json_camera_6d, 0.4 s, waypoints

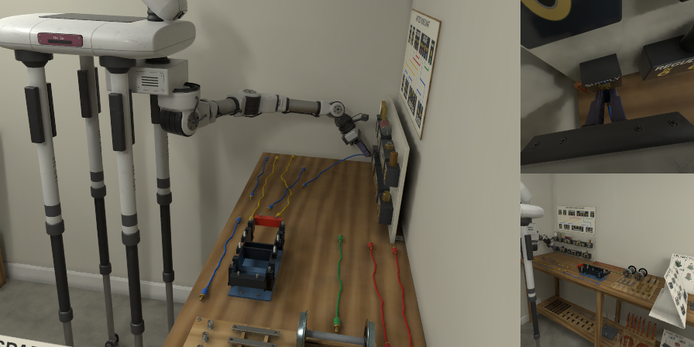R 437 -85 2005, 61 77 18, -19 37 -91, 12. Base. Camera 717, 4 -93 -37
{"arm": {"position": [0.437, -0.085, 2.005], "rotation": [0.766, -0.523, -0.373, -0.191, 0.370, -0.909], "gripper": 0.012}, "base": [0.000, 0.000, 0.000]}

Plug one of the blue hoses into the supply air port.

{"arm": {"position": [0.436, -0.086, 2.004], "rotation": [0.766, -0.522, -0.375, -0.194, 0.368, -0.909], "gripper": 0.025}, "base": [0.000, 0.000, 0.000]}
